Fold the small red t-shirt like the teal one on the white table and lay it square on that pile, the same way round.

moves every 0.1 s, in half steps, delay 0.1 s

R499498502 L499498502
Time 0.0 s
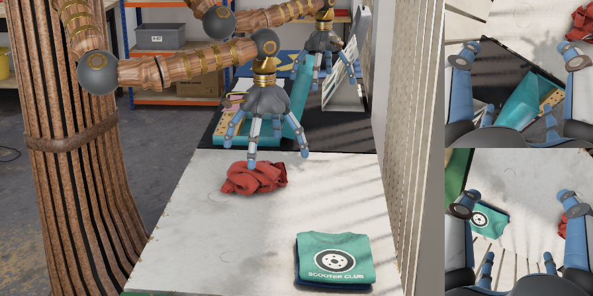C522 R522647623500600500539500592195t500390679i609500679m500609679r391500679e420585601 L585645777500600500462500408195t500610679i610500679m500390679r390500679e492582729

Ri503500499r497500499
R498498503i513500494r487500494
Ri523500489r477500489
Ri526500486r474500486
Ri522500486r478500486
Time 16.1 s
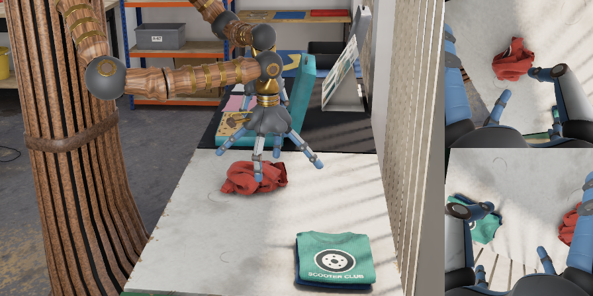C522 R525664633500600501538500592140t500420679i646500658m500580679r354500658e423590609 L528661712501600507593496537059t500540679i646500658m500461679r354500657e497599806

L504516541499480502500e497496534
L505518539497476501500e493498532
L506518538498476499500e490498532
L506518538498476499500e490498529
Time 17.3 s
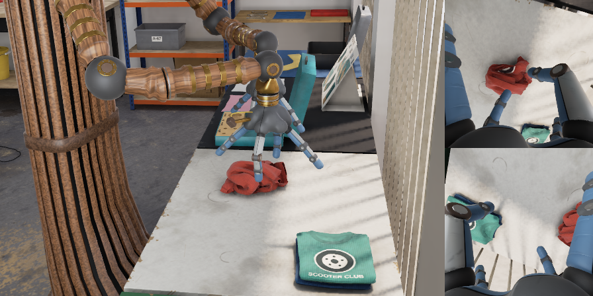C522 R525664633500600500538500592140t500420679i646500658m500580679r354500658e423590609 L530672733500600503565498576059t500540679i646500658m500461679r354500657e488599827

L497510522498486499500e493500514
L497508519497486501500e492500512
L498508518499486502500e493500510
L496506517500488500500e494500508
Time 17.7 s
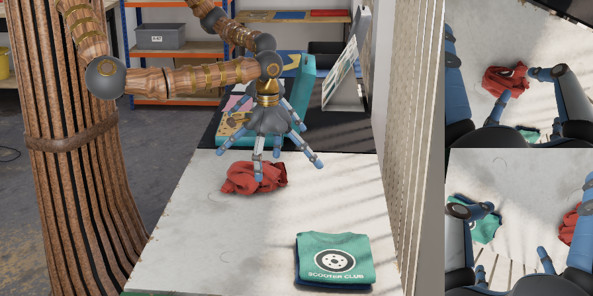C522 R525664633500600500538500592140t500420679i646500658m500580679r354500658e423590609 L530674737500600501556499583059t500540679i646500658m500461679r354500657e486599831

L497506515500490500500e494500508
L497504512498492499500e496500507
L498504511498492499500e497500505
L496504509500492500500e496500502
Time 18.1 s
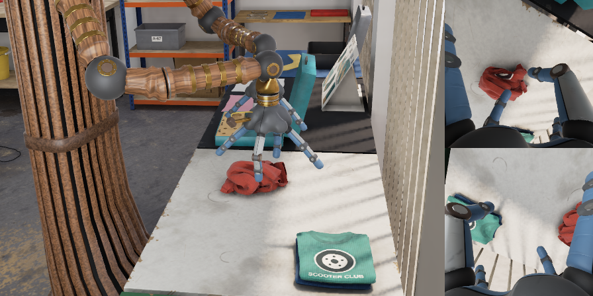C522 R525664633500600500538500592140t500420679i646500658m500580679r354500658e423591609 L530676740500600500550500587059t500540679i646500658m500461679r354500657e484599833

L496502507499494502500e497500501
L497502505
L497502505500498500500
hold
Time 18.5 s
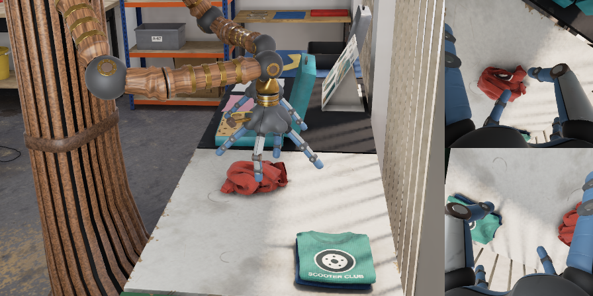C522 R525664633500600500538500592140t500420679i646500658m500580679r354500658e423590609 L530677741500600500547500588059t500540679i646500658m500461679r354500657e483599834

L498498503
hold
hold
hold
R497504512498498499500t500503500m500496500
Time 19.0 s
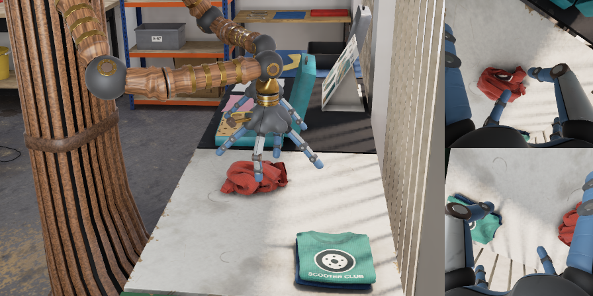C522 R525664633500600500538500592140t500420679i646500658m500580679r354500658e423590609 L530677741500600500547500588059t500540679i646500658m500461679r354500657e482599835

R495510528498496499500t500509500m500491500
R495518547500494500500t500511500m500488500
R495524557500492500500m500488500
R495526562500490500500t500509500m500488500e517508518
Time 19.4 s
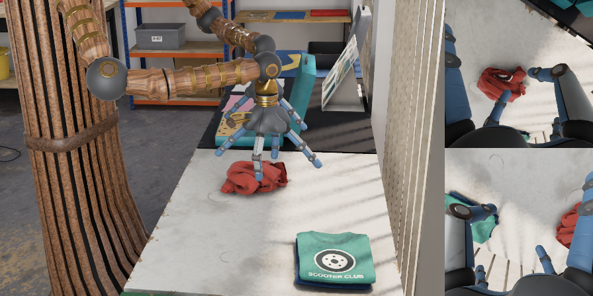C522 R524667640500600500535500594122t500429679i646500658m500571679r354500658e424593612 L530677741500600500547500588059t500540679i646500658m500461679r354500657e483599834

R495526562500490500500t500511500m500488500
R495524562500492500500t500512500m500488500
R493526560500492500500t500513500m500488500
R493526560500490500500t500513500m500488500
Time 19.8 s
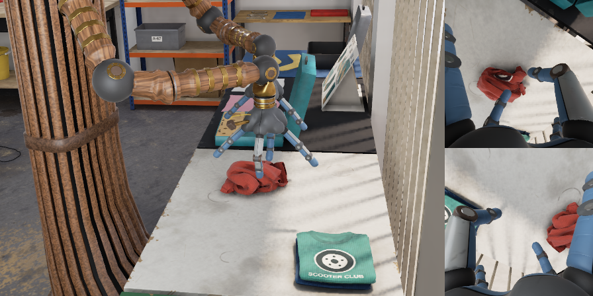C522 R523673653500600500528500596095t500442679i646500658m500557679r354500658e427595617 L530677741500600500547500588059t500540679i646500658m500461679r354500657e483599835

R494524559501490498500t500513500m500488500
R494520549501492498500
R495514533t500509497i497500502m500487496r503500502
R496506517500498500500t500503500i500500499m500498500r500500499
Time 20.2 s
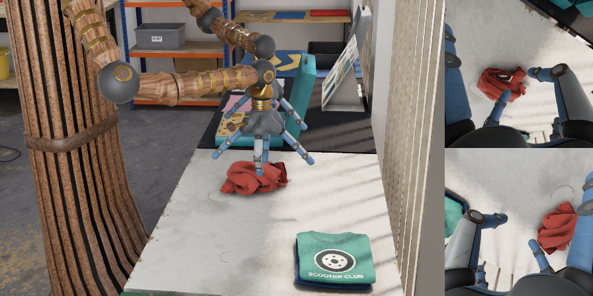C522 R522678665500600500522500598068t500456679i646500658m500544679r354500658e428598621 L530677742500600500547500588059t500540679i646500658m500461679r354500657e483599834

Rt500504499i501500500m500496499r499500500
Rt500513495i497500503m500482493r503500503
Rt500501500i501500500m500500501r499500500
Rt500505499i499500501m500493498r501500501
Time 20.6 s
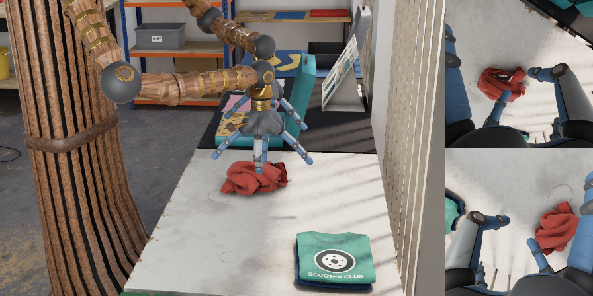C522 R522679666500600500521500598046t500466676i644500659m500532675r356500659e429598622 L530677741500600500547500588059t500540679i646500658m500461679r354500657e483599834

Rt500493503i502500498m500509504r498500498
Rt500496502
R498500496
hold
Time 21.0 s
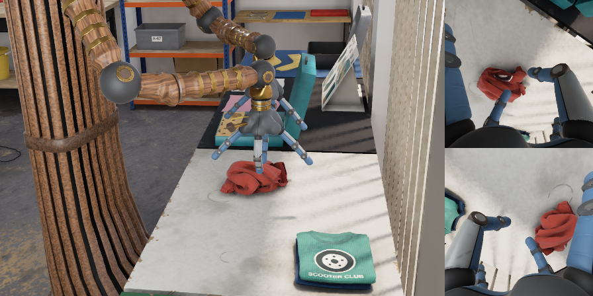C522 R522679666500600500521500598057t500461679i645500658m500538678r355500658e428598622 L530677742500600500547500588059t500540679i646500658m500461679r354500657e483599835

R497498498
hold
hold
R492500504500508500500t500506500m500496501 L499500494t500494500m500506500
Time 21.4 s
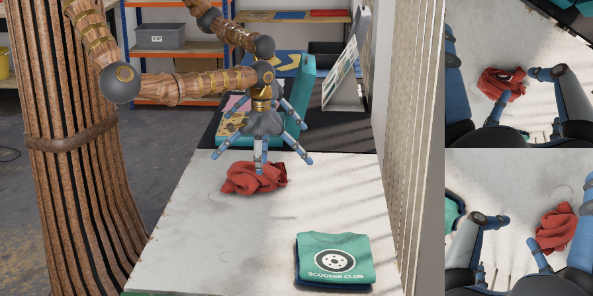C522 R522679666500600500522500598059t500460679i646500658m500539678r354500658e428598622 L530677741500600500547500588059t500540679i646500658m500461679r354500657e483599835

R486500510500516500500t500512500m500490501 L501500491t500488500m500511500
R479502517500524500500t500512500m500489500 L503502488500502500500t500487500m500512500
R474502521500530500500t500504498i500500501m500493497r501500501e484518516 L506504484500504500500t500496498i499500500m500506498r501500501
R473502523500534500500t500514493i495500505m500479490r505500505 L508504481t500486493i495500504m500520490r506500505
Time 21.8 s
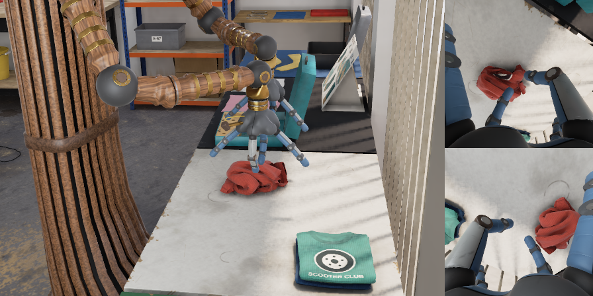C522 R519679669500600500538500592038t500472679i646500657m500529679r354500658e425601624 L531677739499600500548500588036t500527679i645500658m500471679r354500657e484599832

R474504521500534500500t500502499i500500501m500497499r499500500 L510502482501504498500t500499499i501500500m500501499r500500501
R473504523500534500500t500511496i498500502m500486494r503500503 L507504483t500489496i498500502m500514494r503500503
R473504523498534499500t500516491i496500503m500478487r504500503 L507504483498504499500t500484492i495500505m500521488r507500505
R471502521498534499500t500522487i492500506m500471480r508500507 L507504483498504499500t500475485i492500506m500534477
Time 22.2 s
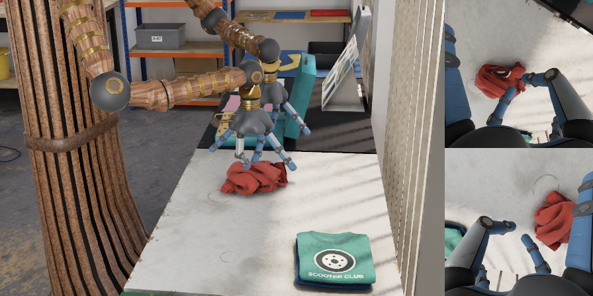C522 R513680674500600500561500579009t500484673i643500661m500513671r358500661e418607630 L533679735500600500550500586010t500516673i643500660m500486671r358500661e487599828

R471502521500534500500t500493504i503500497m500508505r497500497 L508502484500504500500t500510506i503500497m500488508r496500497
R473504523500532500500t500483510m500522513r494500495 L507502483500504500500
R474504521500532500500 L507504483t500516508
R473502523500534500500 L507504483498504499500t500506502m500490504
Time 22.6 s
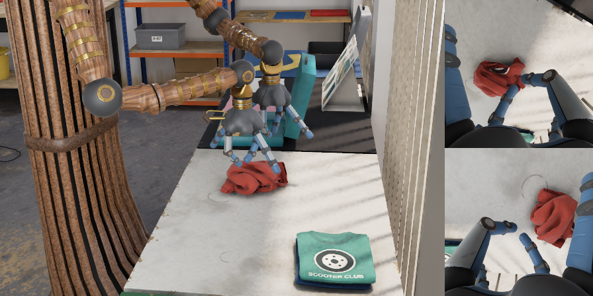C522 R508681679500600500579500561027t500476678i645500659m500523677r355500658e412613637 L535680731499600500552500585027t500524679i645500658m500478678r355500659e490599825

R471504521499534502500e480516530 L507504483t500500499r498500498
R473504523499534502500 L508504484501504498500
R474502521500534500500 L510504482501504498500t500501500
R471504521500534500500 L508502481498504499500
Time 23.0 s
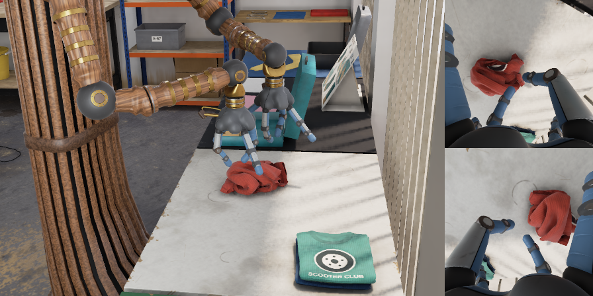C522 R502682683500600500592500538033t500474679i645500658m500527679r354500658e405617645 L538681728500600500555500583030t500524678i645500658m500474679r356500659e493598821

R471506521500534500500 L505504482498504499500
R475514527500532500500 L505510482500504500500
R479526532500532500500 L505516482500504500500
R482534534497534501500 L505520479500506500500
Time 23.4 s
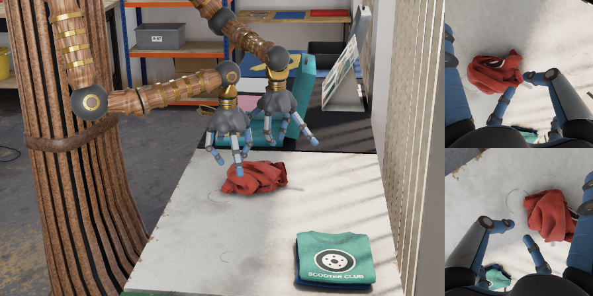C522 R497685689500600501599500513033t500474679i645500658m500527679r354500658e398621656 L540683724499600500558500582031t500526679i645500658m500474679r356500659e495598817

R482536534497534501500 L503522478
R480536533500534500500e482510548 L503522478499504497500
R480536533500532500500e483508544 L502520479499506497500
R484528528500526500500 L501516484
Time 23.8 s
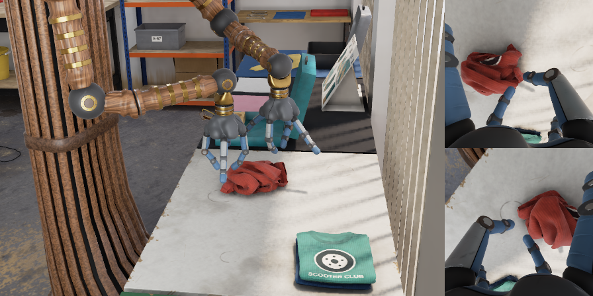C522 R494694697499600500599501487033t500474679i645500658m500527679r354500658e394623667 L541689719500600500561500579032t500526679i645500658m500474679r356500659e497598811

R487520520500518500500 L501510488500504500500
R491510506499510497500 L500506493
R494502501
L498498499
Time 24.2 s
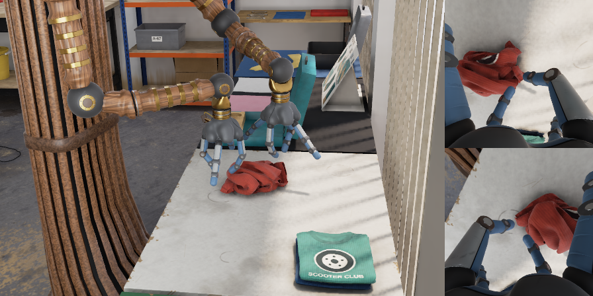C522 R493696699500600500598500478033t500474679i645500658m500527679r354500658e393624669 L541691717500600500562500578032t500526679i645500658m500474679r356500659e497598809

hold
hold
hold
R494498498
hold
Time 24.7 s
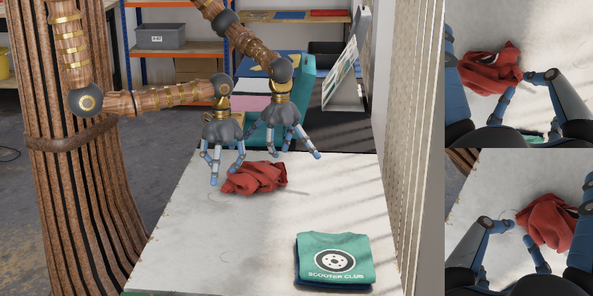C522 R493696699500600500598500479033t500474679i645500658m500527679r354500658e393624668 L541690718500600500562500578032t500526679i645500658m500474679r356500659e497598809

R494498498
hold
hold
hold
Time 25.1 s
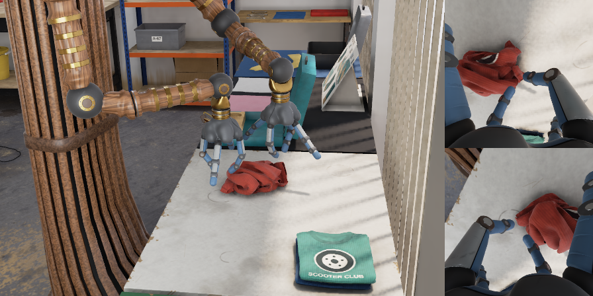C522 R493696699500600500598500478033t500474679i645500658m500527679r354500658e393624668 L541690718500600500562500578032t500526679i645500658m500474679r356500659e497598809

R496504499 L497502501
R496512499 L497506501
R497518501 L497512501
R497524501 L498516499
R497526501500500500500 L497518498
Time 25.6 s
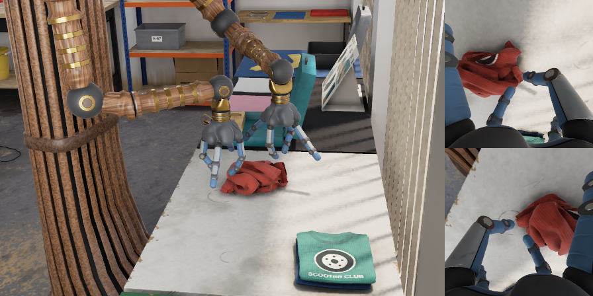C522 R493699699500600500598500479033t500474679i645500658m500527679r354500658e393624669 L541693718500600500562500578032t500526679i645500658m500474679r356500659e497599809

R497526501e505500503 L496518499
R497526501e509498490 L497518501
R497524501e510498485 L498518499
R498524499e509498494 L497518498
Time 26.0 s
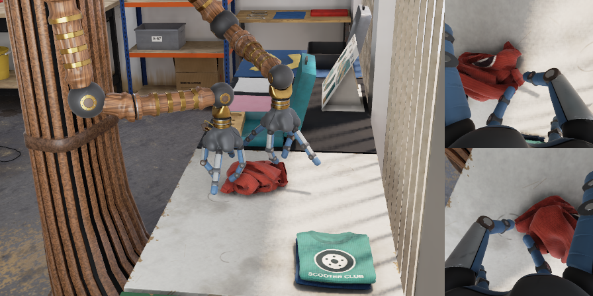C522 R493706700500600500598500479033t500474679i645500658m500527679r354500658e394623668 L542697718500600500562500578032t500526679i645500658m500474679r356500659e496599807

R497526501 L496518499
R496526502 L497518501
R496524499 L497520501
R498518499 L498516499
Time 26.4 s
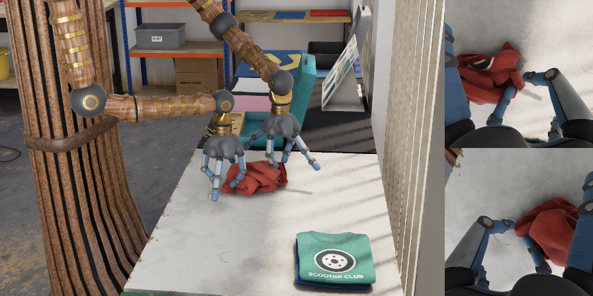C522 R493712700500600500598500479033t500474679i645500658m500527679r354500658e396623669 L541702718500600500562500578032t500526679i645500658m500474679r356500659e495600806

R497514498 L498512499
hold
Rm500502502
Rm500503502
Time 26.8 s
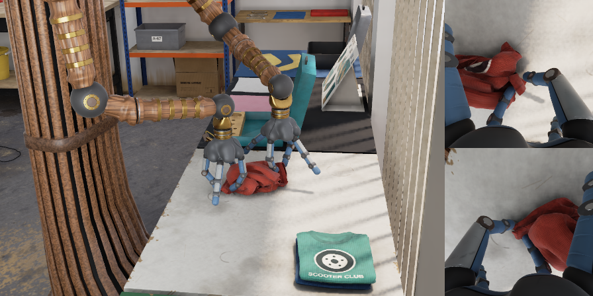C522 R494714700500600500598500479031t500474679i645500658m500525677r354500658e396623669 L541704718500600500562500578032t500526679i645500658m500474679r356500659e495601805

Rm500504503
hold
Rm500505503
hold
Rm500506503 L497498498
hold
Rm500507504 L498498499
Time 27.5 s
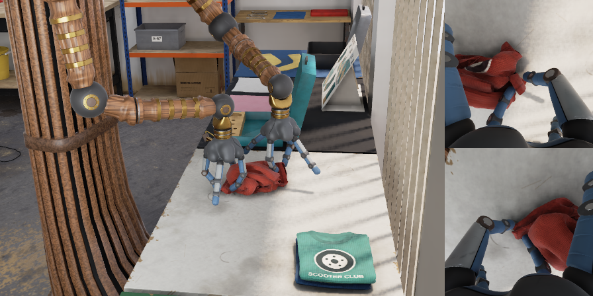C522 R494714700501600500598499479032t500474679i645500658m500525678r354500658e396623669 L541704717500600500562500578032t500526679i645500658m500474679r356500659e495601805

hold
Rm500508504
hold
Rt500505500m500498502 Lt500495500m500505500r498500498
Rm500497501
Rt500505500m500497501 Lt500495500m500505500
Rt500505500m500496501 Lt500495500m500505500
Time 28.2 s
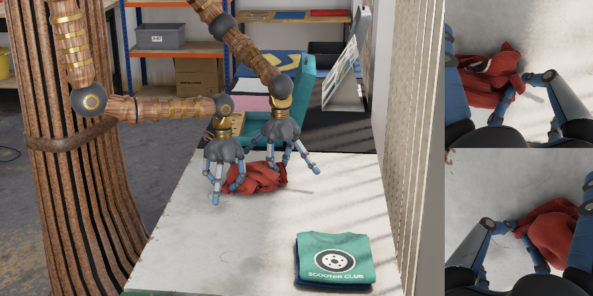C522 R494714700501600500598499479023t500478679i645500658m500521678r354500658e396623669 L541704717500600500562500578023t500521679i645500658m500479679r357500660e495601805

Rt500505500m500497501 Lt500495500m500505500
Rt500505500m500497501 Lt500495500m500505500
Rt500506500m500503501 Lt500495500m500506500
Rt500505500 Lt500495500m500506500
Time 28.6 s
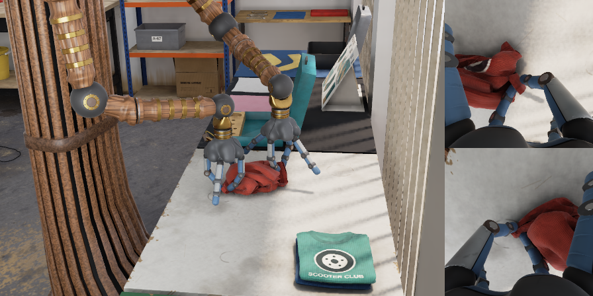C522 R494714700500600500598499479012t500484679i645500658m500516677r354500658e396623669 L541704717500600500562500578011t500515679i645500658m500484679r357500660e495601805

Rt500506500 Lt500495500m500506500
Rt500506500 Lt500495500m500506499
Rt500506499m500504502 Lt500495500m500506499
Rt500506499 Lt500495500m500507501
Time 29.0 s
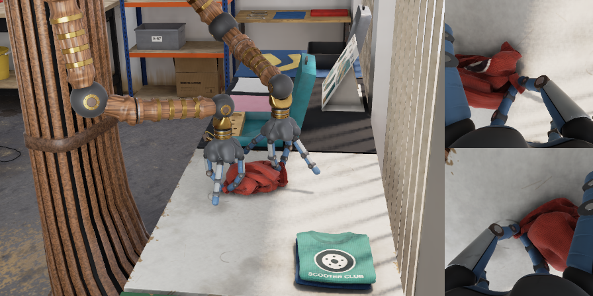C522 R494714700500600500598500479006t500492679i645500658m500517677r354500658e396623669 L541704717500600500562500578000t500509680i645500658m500489680r357500660e495601805

Rt500507500 Lt500494500m500508501
Lt500492500m500509499
Rt500508497i500500501m500495498 Lt500484491i497500503m500524487r499500499
Rt500517487i494500505m500477487r504500503 Lt500472480i495500505m500544471r503500502
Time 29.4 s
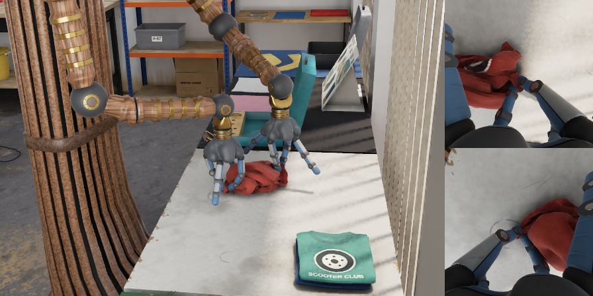C522 R493714700500600500598500479002t500497680i646500658m500518677r354500658e396623669 L541704717500600500562500578000t500508683i645500658m500489684r357500660e495601805

Rt500527477i493500506m500464474r507500506 Lt500464470i492500506m500558454r506500505
Rt500530475i490500508m500461470r508500507 Lt500463471i492500506m500556455r508500506
Rt500530476i494500505r508500506 Li492500506r506500504
Ri495500503r508500506 Li492500505r504500503
